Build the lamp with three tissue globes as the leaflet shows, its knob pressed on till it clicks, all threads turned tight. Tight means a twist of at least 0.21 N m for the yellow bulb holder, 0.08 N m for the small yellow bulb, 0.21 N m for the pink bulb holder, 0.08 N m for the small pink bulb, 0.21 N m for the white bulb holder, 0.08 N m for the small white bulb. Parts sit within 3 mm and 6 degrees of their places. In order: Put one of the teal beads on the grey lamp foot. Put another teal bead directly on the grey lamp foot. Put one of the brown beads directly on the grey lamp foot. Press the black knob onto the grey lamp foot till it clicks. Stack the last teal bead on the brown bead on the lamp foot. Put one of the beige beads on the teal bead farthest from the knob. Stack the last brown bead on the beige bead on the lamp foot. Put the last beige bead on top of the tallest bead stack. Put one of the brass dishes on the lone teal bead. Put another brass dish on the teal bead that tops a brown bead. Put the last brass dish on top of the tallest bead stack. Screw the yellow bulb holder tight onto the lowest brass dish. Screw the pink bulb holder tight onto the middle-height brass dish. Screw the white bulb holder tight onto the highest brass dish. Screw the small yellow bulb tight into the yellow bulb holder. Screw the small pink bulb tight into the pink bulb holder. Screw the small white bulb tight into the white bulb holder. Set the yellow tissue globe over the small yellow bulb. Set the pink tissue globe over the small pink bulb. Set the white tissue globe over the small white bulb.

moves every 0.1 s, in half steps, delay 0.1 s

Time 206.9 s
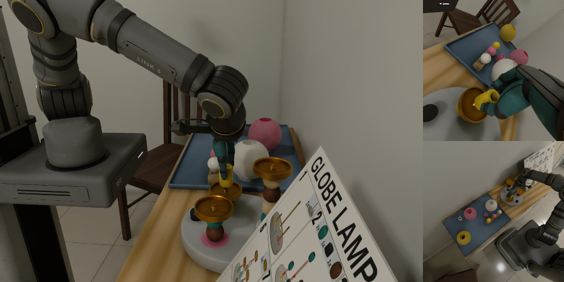C522 R505574392500600500515500599020t512522604i517555605m503555605e436494382

R500500500500500502500
R500502500
R500504500502500502500
R500506500502500502500
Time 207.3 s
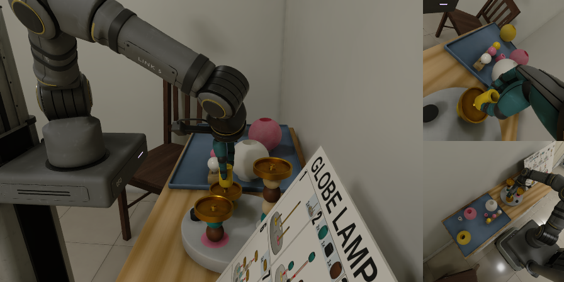C522 R505575392499600500514500599020t512522604i517555605m503555605e436494382

R500508500502500502500
R500510500
R502510500
R500510500
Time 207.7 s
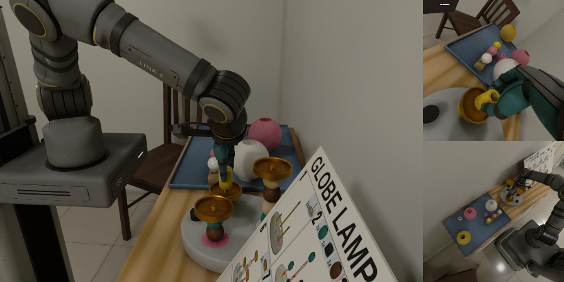C522 R505576392498600501514499599020t512522604i517555605m503555605e436495381

R500508500
R500504500500504500500
R500500500500518500500
R502500500500536500500
